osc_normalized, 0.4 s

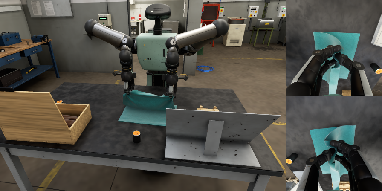R 479 -133 150, 1 1 -100, -100 2 -1, 2, tips 0 -6 143, 23 -1 143, 0 14 148, -23 3 144. L 483 137 147, -1 0 -100, 100 -2 -1, 3, tips 0 11 144, 23 9 142, 0 -10 148, -23 1 146. Base. Camera 1486 173 666, -87 -18 -46, -19 98 -3

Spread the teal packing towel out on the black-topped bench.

[0.197, 0.011, -0.203, 0.000, 0.086, 0.003, 1.00, 0.000, 0.000, 0.000, 0.000, 0.000, 0.000, 0.000, 0.000, 0.000, 0.000, 0.000, 0.000, 0.188, 0.015, -0.202, -0.005, 0.081, 0.007, 1.00, 0.000, 0.000, 0.000, 0.000, 0.000, 0.000, 0.000, 0.000, 0.000, 0.000, 0.000, 0.000, 0.000, 0.000, 0.000]
